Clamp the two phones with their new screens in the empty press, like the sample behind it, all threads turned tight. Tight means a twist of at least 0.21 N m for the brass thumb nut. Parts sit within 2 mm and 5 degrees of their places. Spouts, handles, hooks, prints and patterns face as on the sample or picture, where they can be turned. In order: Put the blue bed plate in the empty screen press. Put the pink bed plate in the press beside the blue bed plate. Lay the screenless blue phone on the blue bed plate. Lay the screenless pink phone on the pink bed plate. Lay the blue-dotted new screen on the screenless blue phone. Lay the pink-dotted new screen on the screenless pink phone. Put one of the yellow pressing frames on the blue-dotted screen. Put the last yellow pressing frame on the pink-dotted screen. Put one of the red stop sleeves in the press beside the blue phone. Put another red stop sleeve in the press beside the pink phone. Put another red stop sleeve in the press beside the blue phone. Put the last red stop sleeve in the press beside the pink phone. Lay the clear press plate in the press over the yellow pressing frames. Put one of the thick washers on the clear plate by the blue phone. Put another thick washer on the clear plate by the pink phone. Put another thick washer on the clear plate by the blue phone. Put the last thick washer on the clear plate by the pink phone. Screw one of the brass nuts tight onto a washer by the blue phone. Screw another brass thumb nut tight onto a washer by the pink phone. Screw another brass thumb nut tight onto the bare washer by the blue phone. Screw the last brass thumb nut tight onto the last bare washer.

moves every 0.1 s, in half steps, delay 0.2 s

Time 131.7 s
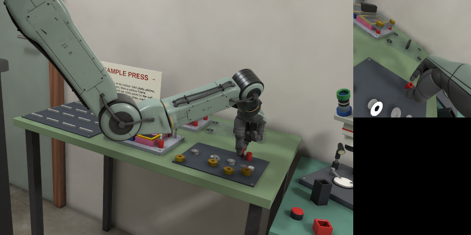C518 R560600494501600502549498587016t519532648i521581650m508552589r487548580e469565442

Rt500505500i500494500
hold
Rt500504500i501495500
Rt500503500i501494500
Rt500503500i501494500
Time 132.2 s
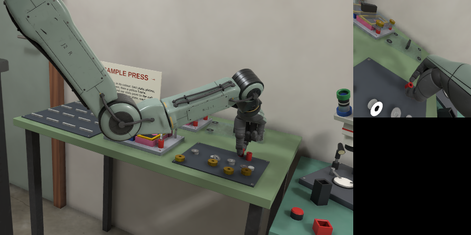C518 R560600494501600502549498587008t520536648i521574650m508552589r487548580e469565442

Rt500504500i501495500
Rt500503499i500497498r500500499
Rt500506498i500494497m500500497r500500496
Rm500500496
